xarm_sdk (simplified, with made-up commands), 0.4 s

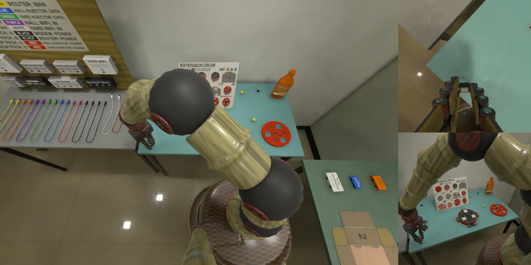R 399 421 58, 0 0 -100, 66 -75 0, 18. Base. Camera 39 193 859, 45 -4 -89, -8 -100 1
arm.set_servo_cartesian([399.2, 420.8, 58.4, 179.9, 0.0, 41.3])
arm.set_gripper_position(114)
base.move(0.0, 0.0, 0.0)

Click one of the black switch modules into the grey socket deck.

arm.set_servo_cartesian([417.4, 335.5, 93.9, 179.8, 0.3, 48.1])
arm.set_gripper_position(48)
